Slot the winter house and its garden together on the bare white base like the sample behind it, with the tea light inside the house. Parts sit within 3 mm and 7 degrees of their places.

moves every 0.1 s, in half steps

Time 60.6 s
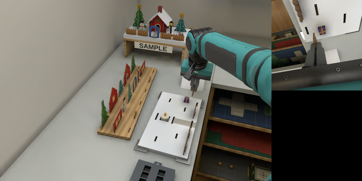C537 R554652452505598517406499534002

R531540450
R515532477
R505518492
hold
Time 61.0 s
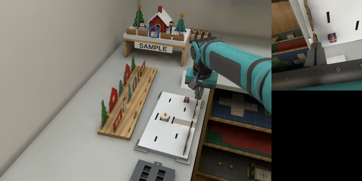C537 R557657448506598517406500534002

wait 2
R501504497
R501510497
R501518497
R500520500
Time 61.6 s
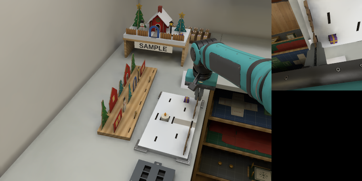C537 R557658448506598517406500534002

R500520500
R500518500
R501512497
R501506497
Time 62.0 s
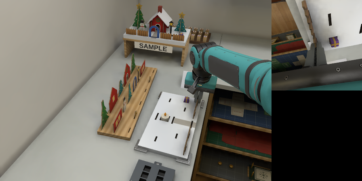C537 R557662448506598517406500534002

hold
hold
R501498497500500500524
hold
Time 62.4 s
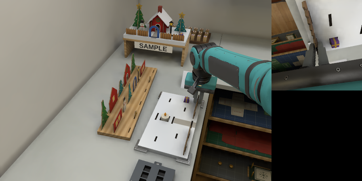C537 R557662448506598516406500534019

hold
hold
R500496500
R500478500
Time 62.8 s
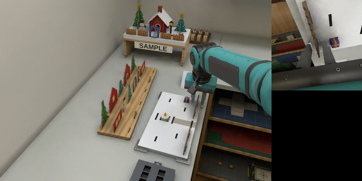C537 R557662448506598516406500534026

R500454500
R492420503
R479398508
R450396520496498501500
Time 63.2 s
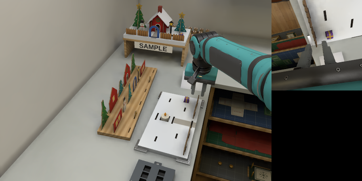C537 R555650448506598517406500535026

R421412533494496502500
R394442547491496503500
R377466555489496504500
R367482557489496504500
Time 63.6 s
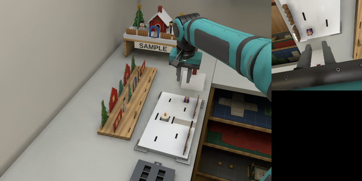C537 R539640456504599512405500533026

R364490560489494504500
R364492559489494504500
R363492558489494506500
R365492558489494506500
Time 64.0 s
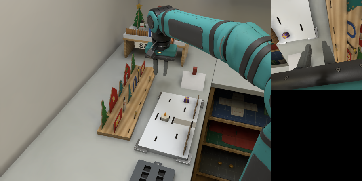C537 R517639466502600506404501529026

R367496556489494505500
R375510555
R387526548493496504500
R420540533
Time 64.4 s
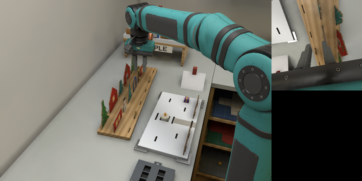C537 R497641474501600501404500527026

R454546519
R481534507
hold
R499504498500500500500
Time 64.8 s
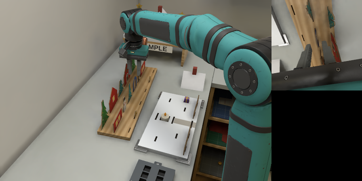C537 R493646476500600500404500526026

hold
hold
R499510498
R501522498
R501534498
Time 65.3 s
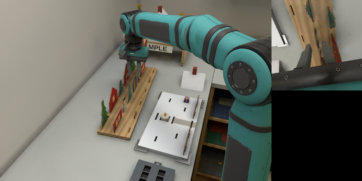C537 R493648476500600500404500526026

R501538498
R501534498
R499530498
hold
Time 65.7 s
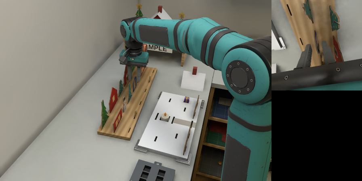C537 R493654476500600500404500526026

hold
hold
R501498498
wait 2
R500498500500500500474
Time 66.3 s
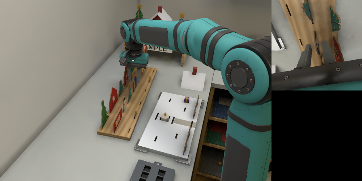C537 R493655476500600500404500526026

hold
hold
hold
R501486498
R501466498
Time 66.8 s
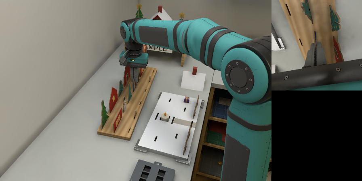C537 R493655476500600500404500526003

R511448487
R527438470
R549444445500502500500
R573452420
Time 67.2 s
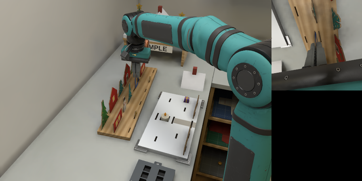C537 R496647473500600500404500527002

R589464401500504500500
R598474391500504500500
R601482388500506500500
R603490389
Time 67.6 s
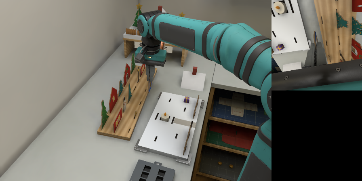C537 R511642457500600500404500529002

R603492390499506498500
R602496389499506498500
R601498388499506498500
R602502387500506500500
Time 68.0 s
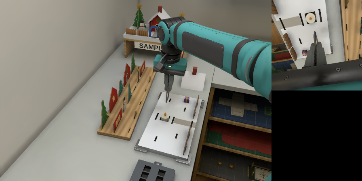C537 R527642439500600500405500532002

R600510390
R595520395500504500500
R578532415
R554540442
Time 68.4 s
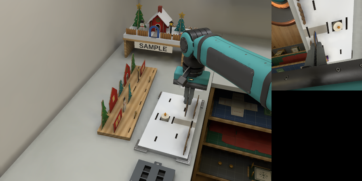C537 R543644422499600501406499534002

R529538468
hold
R505512496
hold
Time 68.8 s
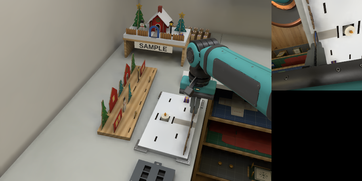C537 R546649419500600500406500534002

hold
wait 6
R500504500
R502512499
R502518499
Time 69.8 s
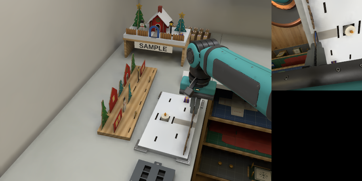C537 R546650419500600500406500534002

R502520499
R500520500
R500520500
hold
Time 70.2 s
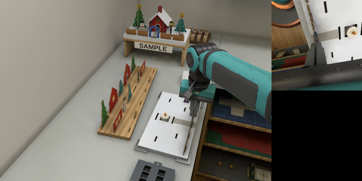C537 R546653419500600500406500534002

R502506499
hold
hold
R502498499500500500524
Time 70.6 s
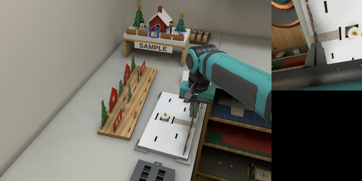C537 R546655419500600500406500534002

hold
hold
hold
R499488498
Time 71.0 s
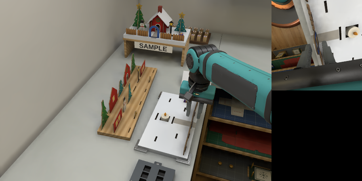C537 R546655419500600500406500534026

R499470498
R496444499
R487420505
R464414513
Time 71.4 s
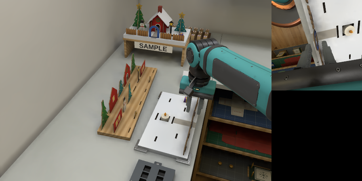C537 R546648419500600500406500534026

R432424523500498500500
R402448534500496500500
R380470539500494500500
R371486544500494500500
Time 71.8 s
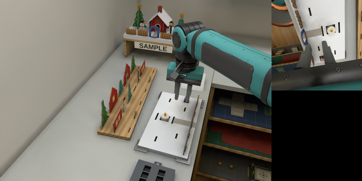C537 R533638424500600500406500533026

R367494544
R367498545498494501500
R367498544
R367500543499494503500
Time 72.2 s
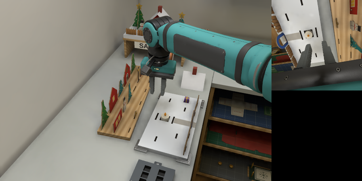C537 R512637431501600500405501530026

R365500545501494502500
R373510541
R382524539501496502500
R409540530
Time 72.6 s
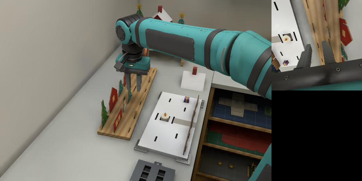C537 R491638438501600500404501527026

R443548518501498502500
R473542508
hold
hold
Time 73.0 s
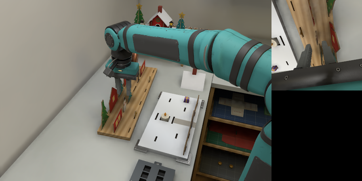C537 R483645440501600500404500527026

R500502500
hold
hold
R502510499
